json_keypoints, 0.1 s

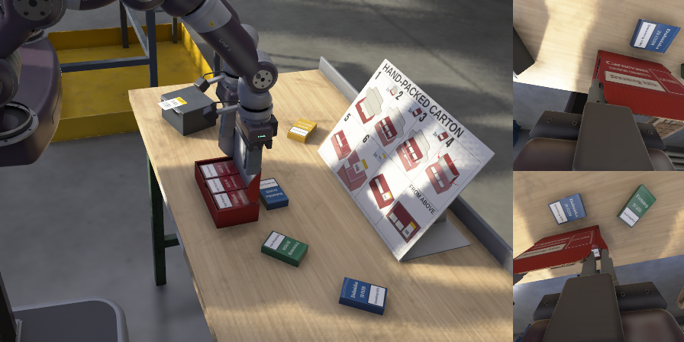R 528 -179 160, 1 0 -100, 7 -100 0, 13. L 511 -4 136, -13 -2 -99, 13 -99 0, 1. Base. Camera 267 -1070 858, 23 76 -61, 97 -24 7
{"right": {"points": [526.6, -179.0, 279.7, 526.9, -162.7, 159.7, 529.1, -195.5, 159.8]}, "left": {"points": [526.2, -2.3, 254.8, 512.4, -14.6, 135.7, 509.7, 6.1, 135.7]}, "base": [0.0, 0.0, 0.000]}

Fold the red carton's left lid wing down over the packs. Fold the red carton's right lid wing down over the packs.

{"right": {"points": [531.8, -202.6, 286.8, 528.3, -192.7, 166.8, 538.8, -209.7, 166.8]}, "left": {"points": [526.3, -2.4, 254.6, 512.4, -14.4, 135.6, 509.8, 5.5, 135.6]}, "base": [0.1, 0.0, 0.000]}
